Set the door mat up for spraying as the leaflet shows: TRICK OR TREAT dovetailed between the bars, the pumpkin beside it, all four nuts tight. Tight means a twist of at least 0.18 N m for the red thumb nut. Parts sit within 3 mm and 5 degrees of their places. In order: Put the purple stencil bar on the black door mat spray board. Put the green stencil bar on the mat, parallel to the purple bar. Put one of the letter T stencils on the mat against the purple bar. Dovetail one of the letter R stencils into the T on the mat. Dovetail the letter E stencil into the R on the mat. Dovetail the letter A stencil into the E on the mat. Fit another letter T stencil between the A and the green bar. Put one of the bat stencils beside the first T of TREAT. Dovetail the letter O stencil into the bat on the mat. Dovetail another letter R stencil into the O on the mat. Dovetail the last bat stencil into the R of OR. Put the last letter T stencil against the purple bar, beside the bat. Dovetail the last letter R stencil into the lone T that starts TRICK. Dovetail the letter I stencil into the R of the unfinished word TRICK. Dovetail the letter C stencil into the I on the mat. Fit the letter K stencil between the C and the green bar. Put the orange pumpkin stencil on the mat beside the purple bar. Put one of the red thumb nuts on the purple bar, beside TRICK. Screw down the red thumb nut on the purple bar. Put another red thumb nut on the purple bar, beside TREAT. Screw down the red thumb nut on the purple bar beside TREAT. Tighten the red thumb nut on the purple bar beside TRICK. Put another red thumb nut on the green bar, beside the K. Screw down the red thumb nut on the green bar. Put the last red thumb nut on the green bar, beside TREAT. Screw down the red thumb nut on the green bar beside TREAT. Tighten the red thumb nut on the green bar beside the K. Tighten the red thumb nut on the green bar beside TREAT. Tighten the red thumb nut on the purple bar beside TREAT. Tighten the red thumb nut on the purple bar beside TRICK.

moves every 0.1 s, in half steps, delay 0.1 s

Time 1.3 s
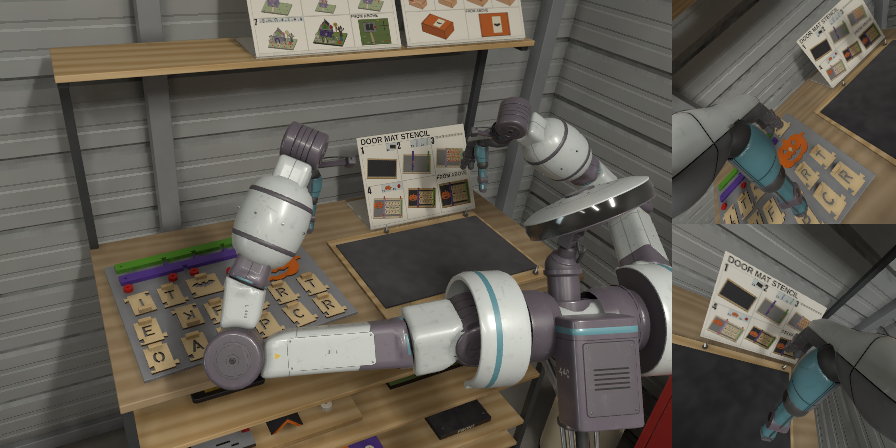C532 R609687630500600500486500599119t521486652i530630654m506630655e710692606 L488677552501600500514500401119t521514652i530370654m506370654e459710461

hold
B500501500
B499503501
B498506503
B497510505
B496514506
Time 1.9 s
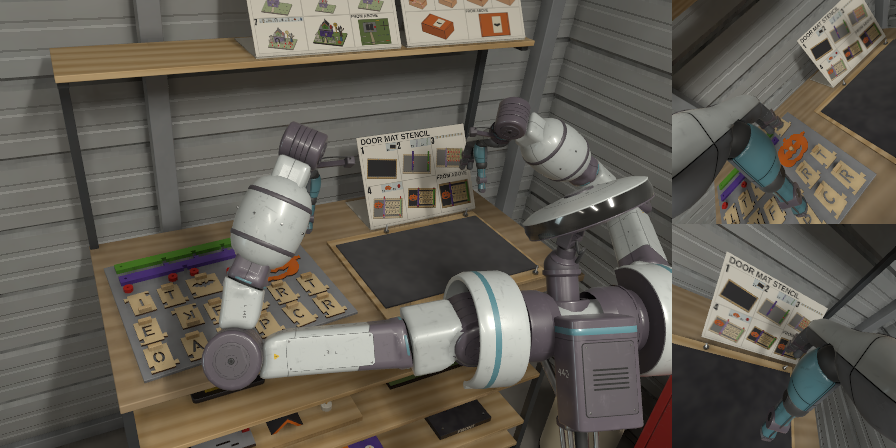C532 R608687630500600500486500599119t521486652i530630654m506630655e709692605 L487677551500600500515500401119t521514652i530370654m506370654e458710460

B495517507
B494519509
B493522510
B492525511
